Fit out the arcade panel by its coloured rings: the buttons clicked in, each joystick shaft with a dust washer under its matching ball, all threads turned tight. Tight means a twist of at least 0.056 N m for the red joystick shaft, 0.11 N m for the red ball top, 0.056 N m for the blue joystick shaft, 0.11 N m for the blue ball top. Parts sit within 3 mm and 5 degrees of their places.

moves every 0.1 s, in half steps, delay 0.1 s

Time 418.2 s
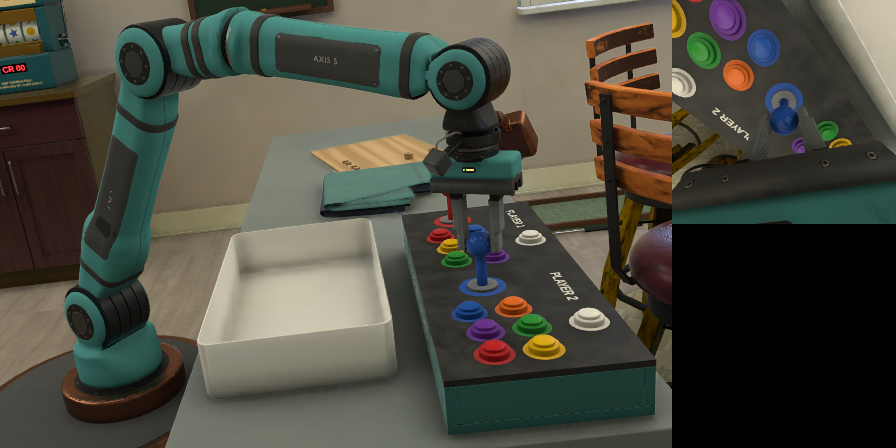C519 R537593481500600500412500548035

R497496502500630500500
R497496502500646500500
R497496502500652500500
R498496501500654500500
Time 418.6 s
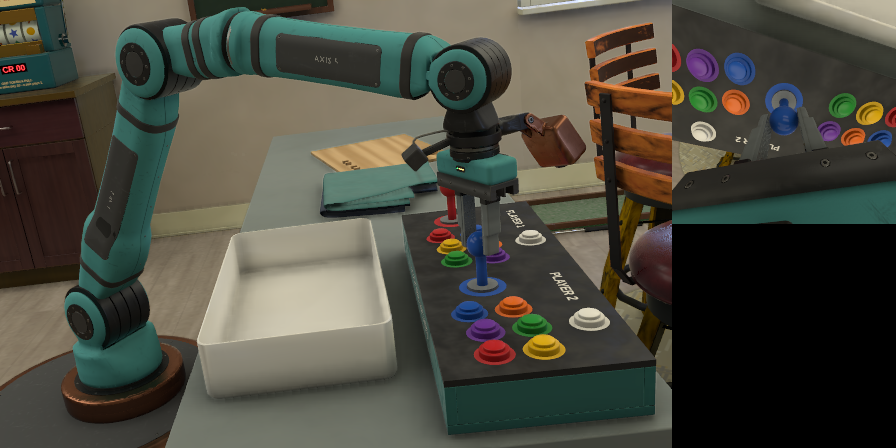C519 R537593481500600500461500592035

R498496501500654500500
R498496501500654500500
R498496501499654498500
R498496501499654498500
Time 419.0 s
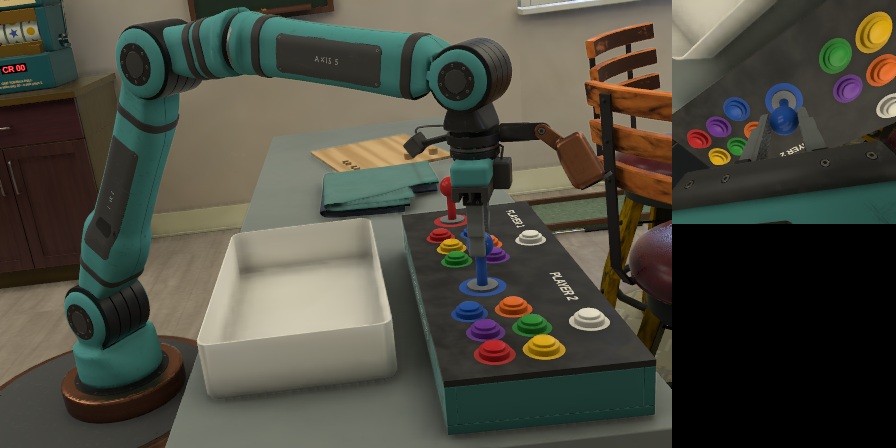C519 R537593481499600500542500591035

R498496501499654498500
R498496501498654501500
R498496501498654501500
R498496501500654500500
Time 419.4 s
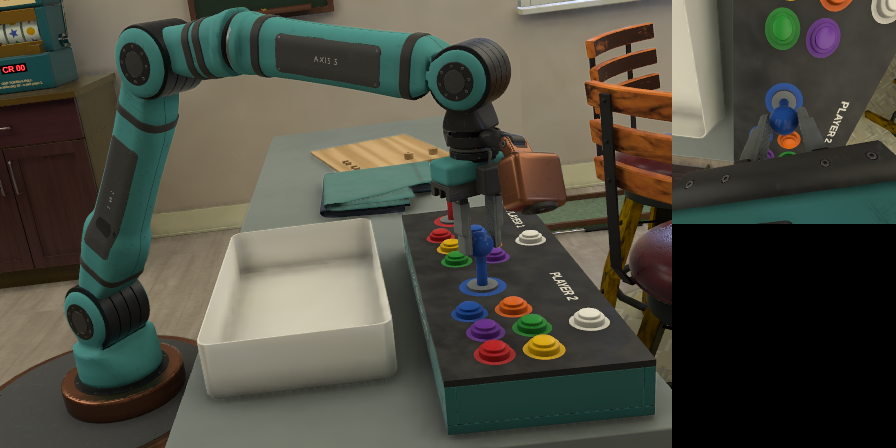C519 R537593481500600500595500530035

R498496501500654500500
R498496501500654500500
R498496501498654501500
R498496501498654501500
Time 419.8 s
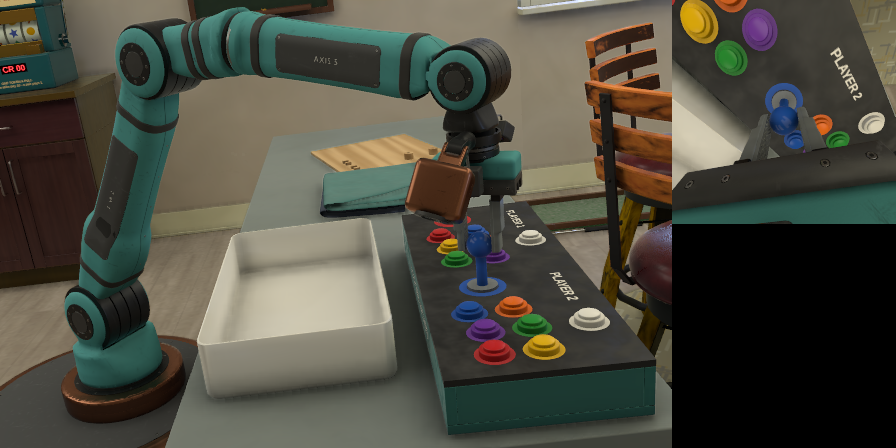C519 R537593481500600500586500449035

R498496501498654501500
R498496501500654500500
R498496501500654500500
R497496502500648500500
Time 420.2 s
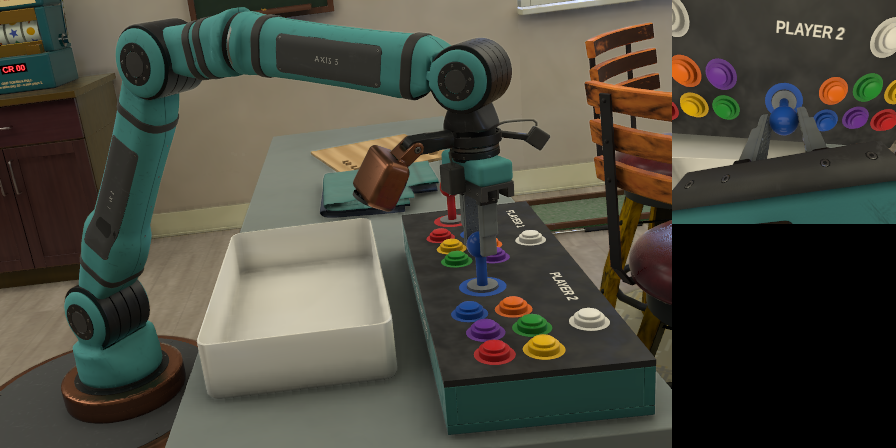C519 R537593481500600500521500402036

R497496502500610500500
R497496502500568500504
hold
R498496501500510500504
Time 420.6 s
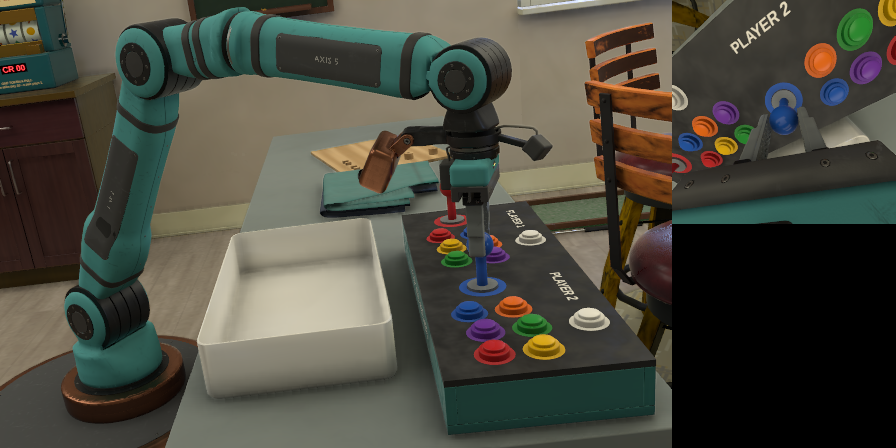C519 R537593481499600500467500406035

hold
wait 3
R498496501500504500511
hold
hold
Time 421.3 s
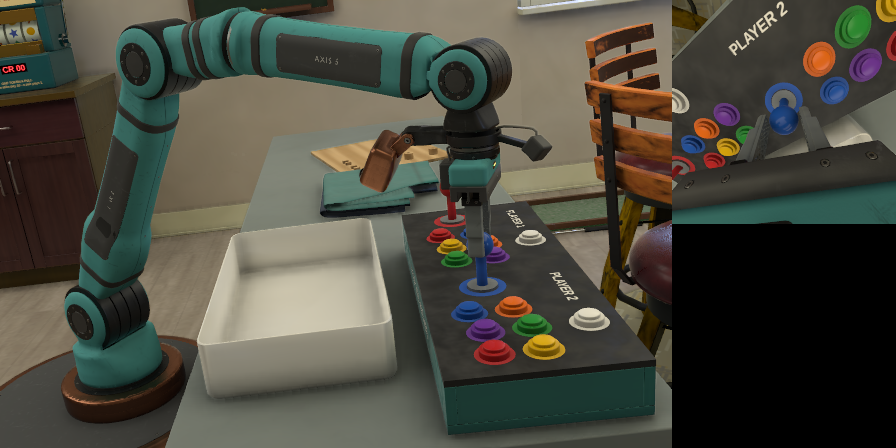C519 R537593481499600500464500407046

hold
R497486502
R497466502
R498438501
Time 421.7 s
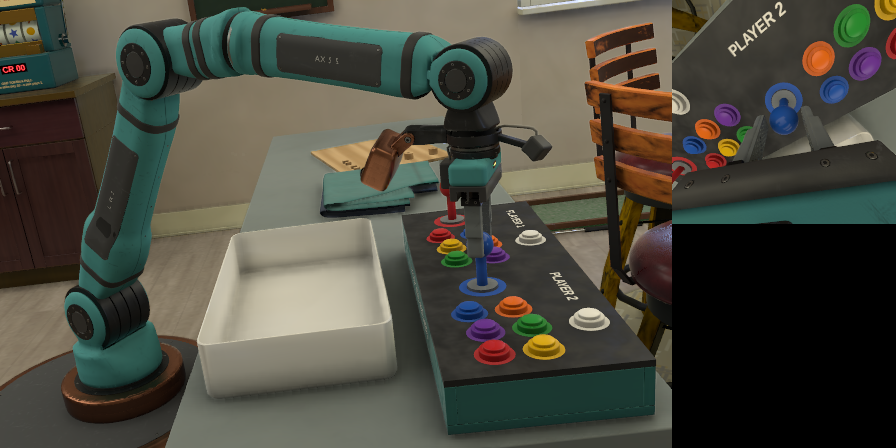C519 R537592481499600500463500407046

R498410501
R498394501
R498386501
R499394503
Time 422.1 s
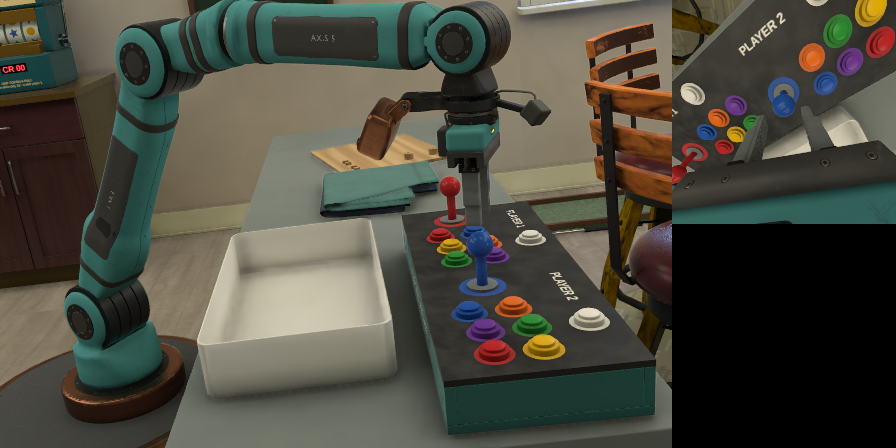C519 R537580481499600500463500407046

R499410503
R499436503
R498462501
hold
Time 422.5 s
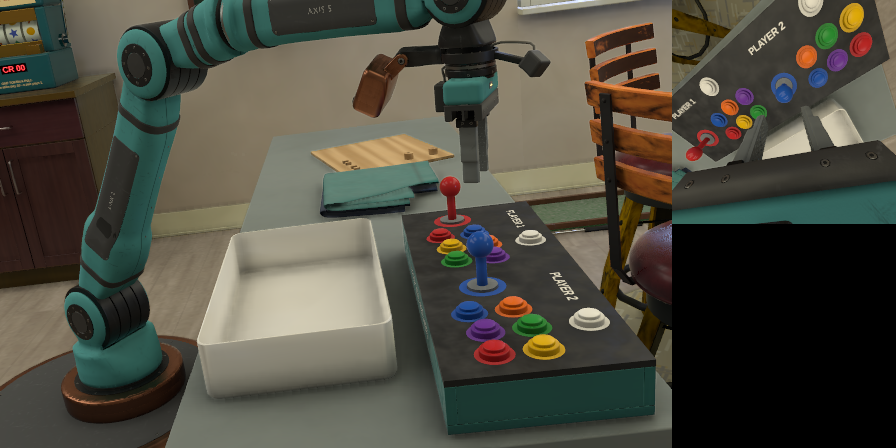C519 R537566481499600500463500407046

hold
hold
hold
hold
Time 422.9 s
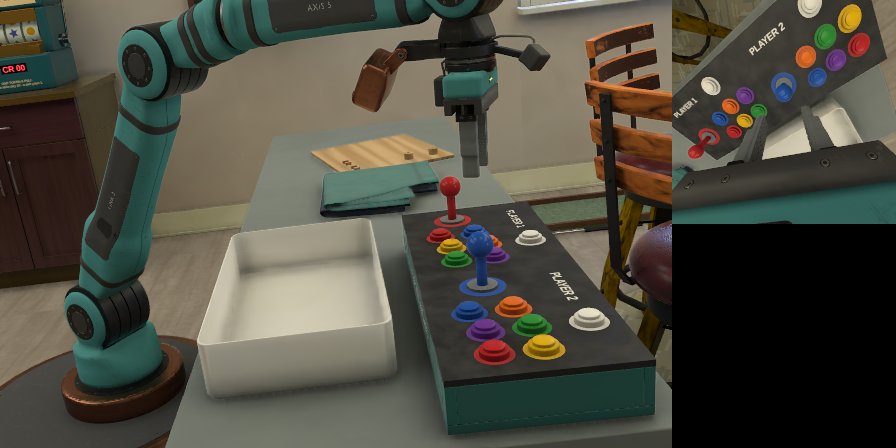C519 R537565481499600500463500407046

hold
hold
hold
hold
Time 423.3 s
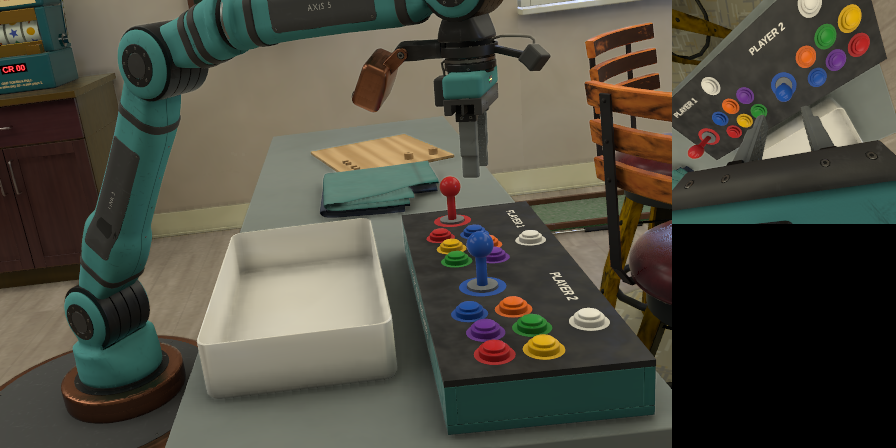C519 R537565481499600500463500407046

R497496502
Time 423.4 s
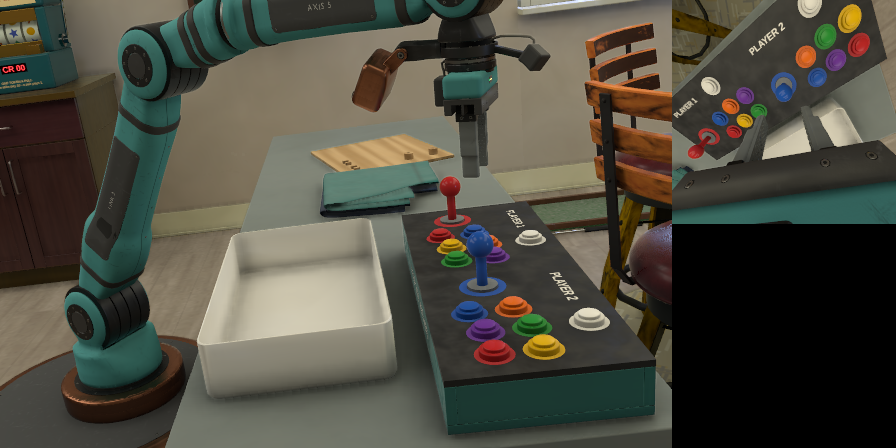C519 R537565481499600500463500407046

done
